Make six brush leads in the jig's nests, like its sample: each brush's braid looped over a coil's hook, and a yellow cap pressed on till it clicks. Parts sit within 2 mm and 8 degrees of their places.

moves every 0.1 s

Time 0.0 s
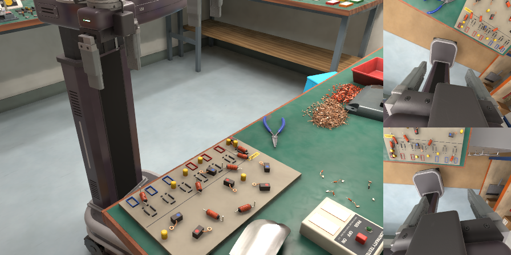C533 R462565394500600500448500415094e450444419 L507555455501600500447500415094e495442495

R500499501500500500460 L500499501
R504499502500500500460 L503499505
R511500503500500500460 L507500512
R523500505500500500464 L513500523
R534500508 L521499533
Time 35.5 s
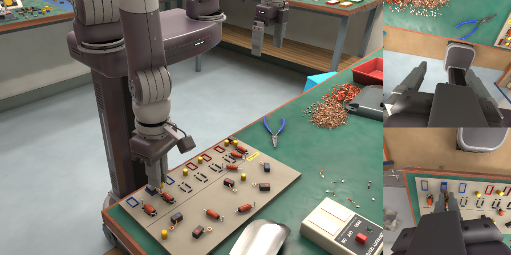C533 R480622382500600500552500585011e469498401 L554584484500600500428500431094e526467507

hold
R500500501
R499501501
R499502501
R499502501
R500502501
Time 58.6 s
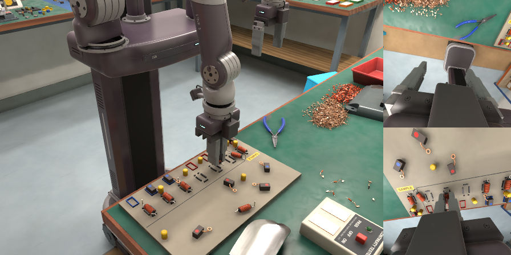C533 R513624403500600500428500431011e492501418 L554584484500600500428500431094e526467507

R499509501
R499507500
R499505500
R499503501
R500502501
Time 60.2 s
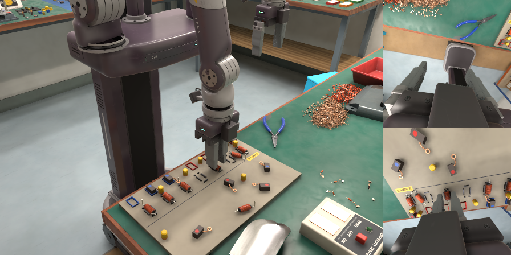C533 R513624403501600500428501430019e491501418 L554584484500600500428500431094e526467507

R512485514500489500500
R519493520500483501500
R523498523500480500500
R521501522500482500500
R516503517500486500500
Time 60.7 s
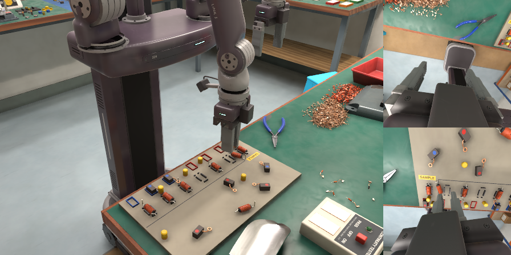C533 R523620412500600499450500413019e496500426 L554584484500600500428500431094e526468507

R508503510500492500500
hold
hold
hold
hold
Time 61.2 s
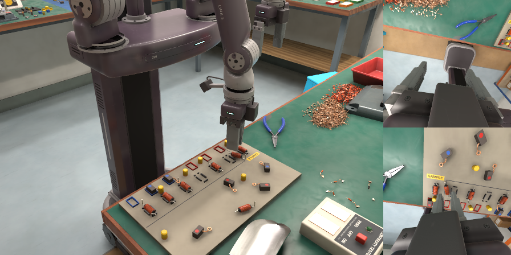C533 R525621415500600499457500410019e498501428 L554584484500600500428500431094e526467507

R499507500
R499514500
R499515500
R499511500
R499506501
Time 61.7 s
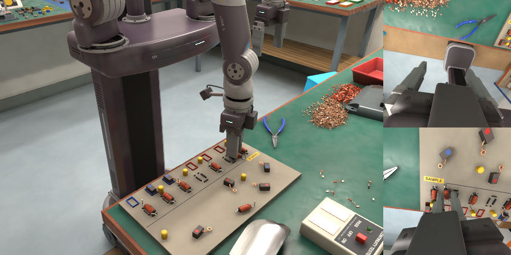C533 R525627415500600500457500410019e500505427 L554584484500600500428500431094e526467507

R499503501
hold
hold
hold
R499499500500500499488
hold
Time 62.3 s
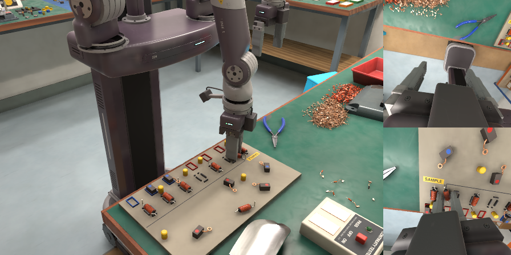C533 R525628415501600500457500410012e500506426 L554584484500600500428500431094e526467507

hold
hold
R499494501
R499483501
R499481500500496500500
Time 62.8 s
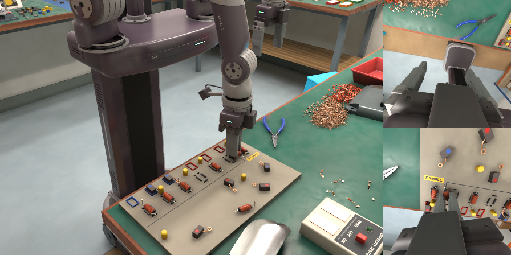C533 R525625415501600500457500410011e499503427 L554584484500600500428500431094e526467507

R500488499500490500500
R499495499500480501500
R499497498500468501500
R499498497500460500500
R498498498500458500500
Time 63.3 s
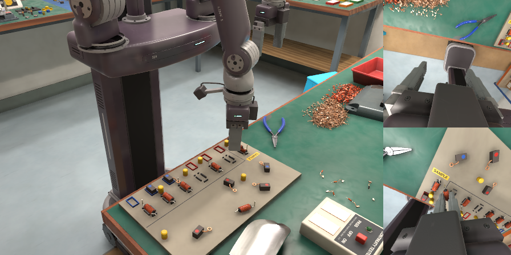C533 R525622414500600500500500400011e497501427 L554584484500600500428500431094e526468507

R498498498499457500500
R498498498499456500500
R498499498500456500500
R498499497500456500500
R499499497500456500500
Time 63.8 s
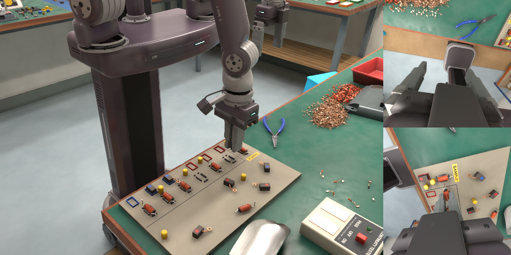C533 R524621413500600500572500431011e497501426 L554584484500600500428500431094e526467507

R499499498499457500500
R499499498499456499500
R498499497500456499500
R498500497500456500500
R498500498500456500500
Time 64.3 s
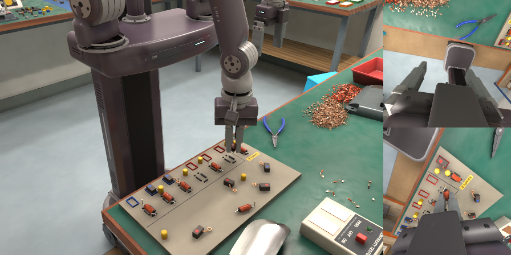C533 R524621411501600500600499505011e496501425 L554584484500600500428500431094e526467507

R499500498499457500500
R499500498499459500500
R499501498500466500500
R498503499500476500500
R499503499500486500500
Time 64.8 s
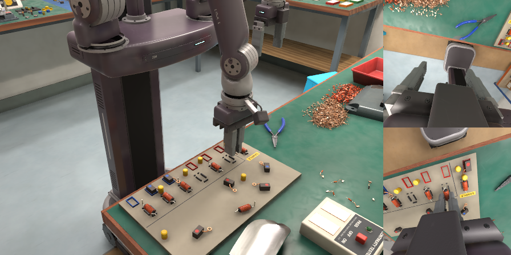C533 R523622410500600500576500565011e496502424 L554584484500600500428500431094e526467507

R499501500
R499499500500499500500
hold
hold
R499504501
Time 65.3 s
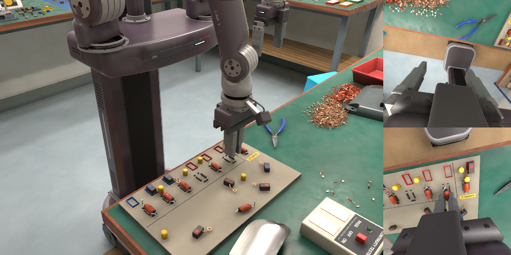C533 R523623410500600500572500569011e496502424 L554584484500600500428500431094e526467507

R499508501
R499509501
R499507501
R499505500
R500503500
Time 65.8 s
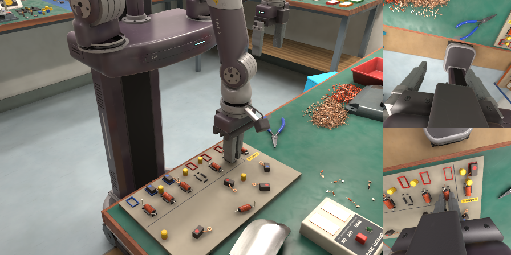C533 R523627410500600500572500569011e498506423 L554584484500600500428500431094e526467507

R500503500
R499502501
hold
hold
R499500500500499500510
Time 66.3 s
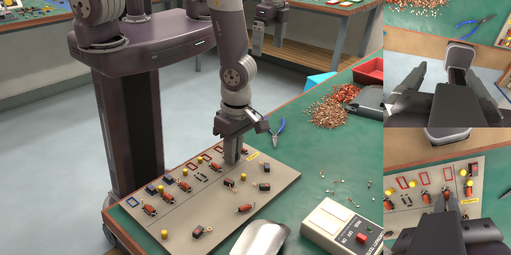C533 R523628410500600500572500569014e498507423 L554584484500600500428500431094e526467507

R499500500500499500508
hold
hold
R499493501
R499483501
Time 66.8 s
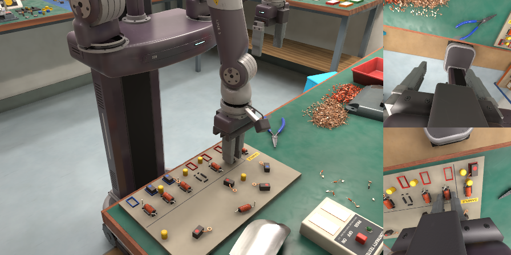C533 R523626410500600500572500569019e498506423 L554584484500600500428500431094e526467507

R494478500500502500500
R484481500500506500500
R471489500500511500500
R461495500500514500500
R460500501500514500500e487491490 Le500501500
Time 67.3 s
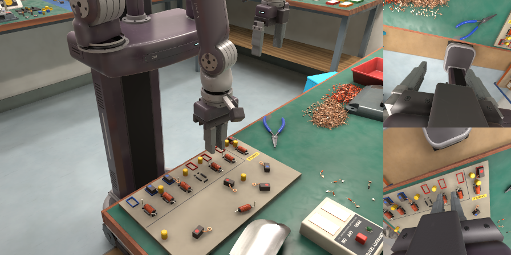C533 R510620410501600500582499557019e491497423 L554584484500600500428500431094e526468507

R467504501500512500500
R477505501500508501500
hold
R497499501500501500500
hold
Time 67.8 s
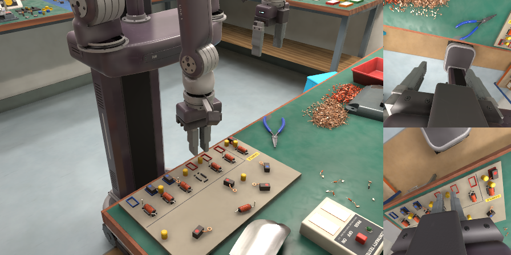C533 R503621410501600500588499548019e488496420 L554584484500600500428500431094e526468507

R499499500
hold
R499503500
R499508501
R500510501
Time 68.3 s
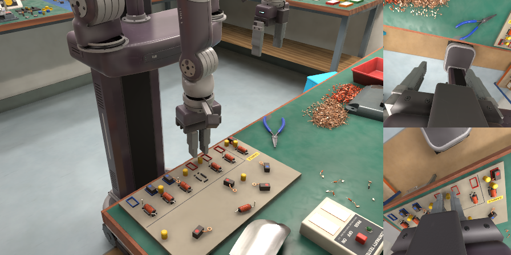C533 R503624410501600500588500548019e489498419 L554584484500600500428500431094e526468507

R500510500
R499508500
R499505500500500500500
hold
hold
hold
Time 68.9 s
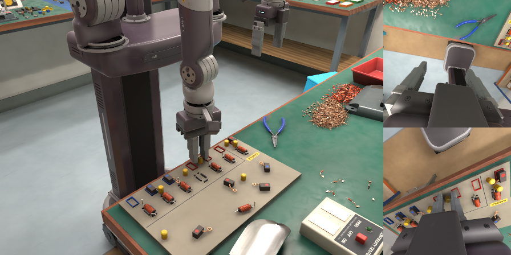C533 R503627410500600500588500548019e490501418 L554584484500600500428500431094e526468507

R500499501500500500488
hold
hold
hold
R499494500500500500496
R499484500
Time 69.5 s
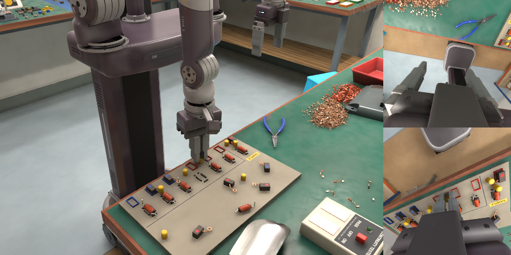C533 R503626410500600500588500548011e490500418 L554584484500600500428500431094e526468507

R497481498500505500500
R493485492500514500500
R489491484500526500500
R485495477500538500500
R483498473500545500500
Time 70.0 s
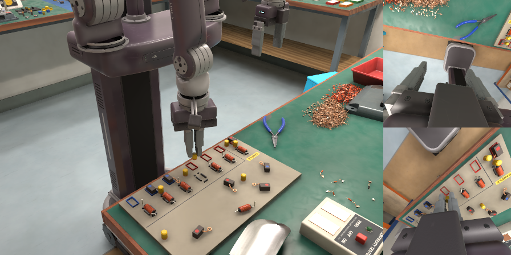C533 R499619403501600500599499514011e484495416 L554584484500600500428500431094e526468507

R481500472500547501500
R483502476500542501500
R488504483499533500500
R493505489499520500500
R496504494500508500500
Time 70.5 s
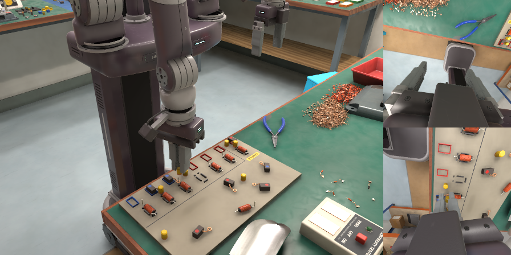C533 R492621392501600500587499450011e478497408 L554584484500600500428500431094e526468507

R497503497500502500500
hold
hold
hold
hold
R500501501
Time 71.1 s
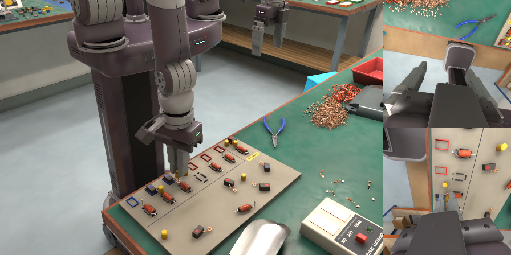C533 R491622391501600500586500448011e478498407 L554584484500600500428500431094e526468507

R500502500
R500502500
R499502501
R499502501
R499502501
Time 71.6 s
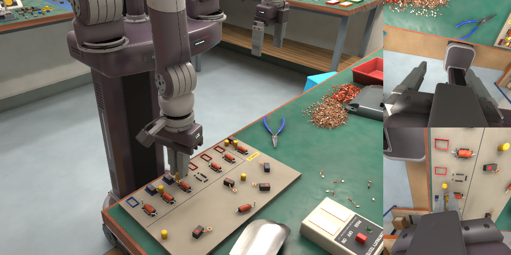C533 R491624391501600500586500448011e478499407 L554584484500600500428500431094e526468507

R499502501
R500502501
R500503500
hold
R499501501
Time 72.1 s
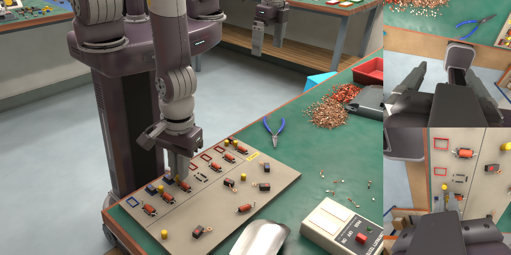C533 R491625391501600500586500448011e479501406 L554584484500600500428500431094e526468507

hold
hold
hold
R499499500500500500510
R499499500500500500508
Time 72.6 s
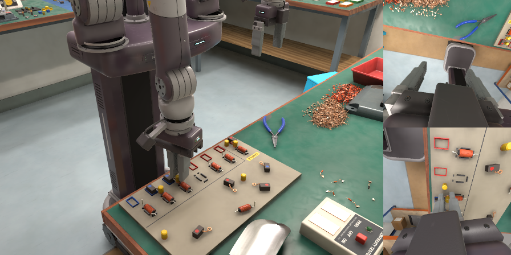C533 R491625391500600500586500448021e479501406 L554584484500600500428500431094e526468507

hold
R500495501
R501490501
R505492497
R508498492
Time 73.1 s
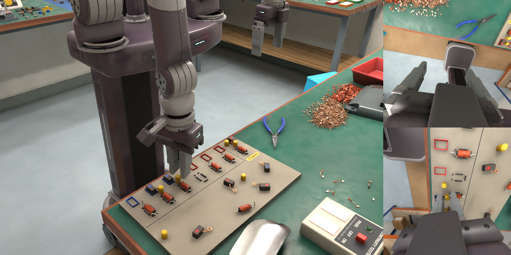C533 R492623390501600500586500448019e478499407 L554584484500600500428500431094e526468507

R506502494
R502503498
R500502501
hold
hold
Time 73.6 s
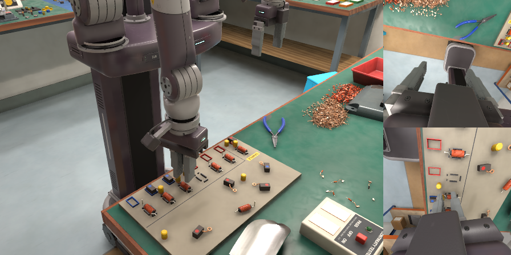C533 R494624389500600500586500448019e479500406 L554584484500600500428500431094e526468507

hold
R499501500
R499503500
R499506501
R500508501
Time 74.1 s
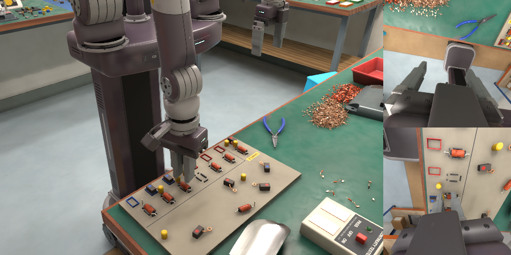C533 R494624389500600500586500448019e479501406 L554584484500600500428500431094e526468507

R500510501500500500500
R499511500
hold
hold
hold
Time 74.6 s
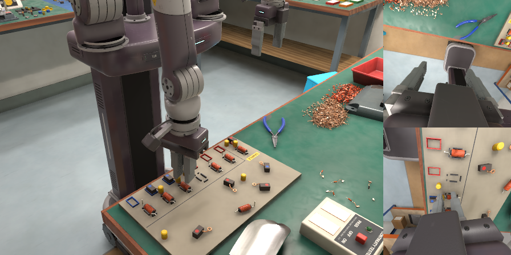C533 R494624389499600500586500448019e480501406 L554584485500600500428500431094e526468507

hold
hold
hold
R499502501
R500494499
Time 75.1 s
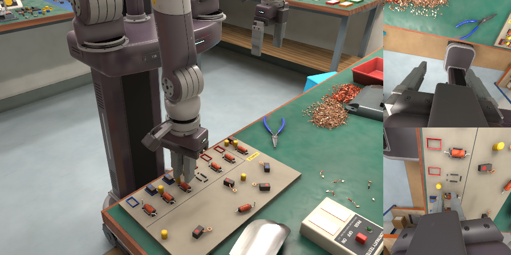C533 R494624389499600500586501448019e480501406 L554584484500600500428500431094e526468507

R502489488500501499500
R503486475499502499500
R505489460499503500500
R507493448500504500500
R508498442500504500500
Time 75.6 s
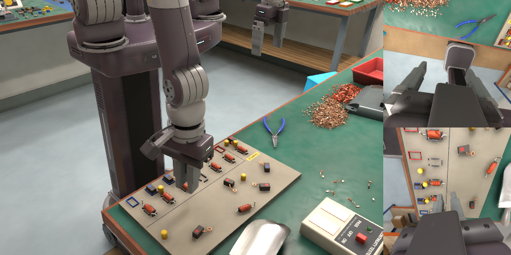C533 R496619373500600500583500445019e477502401 L554584484500600500428500431094e526468507

R508502442499504500500
R506505453499503500500
R504505467499503499500
R502503483
hold
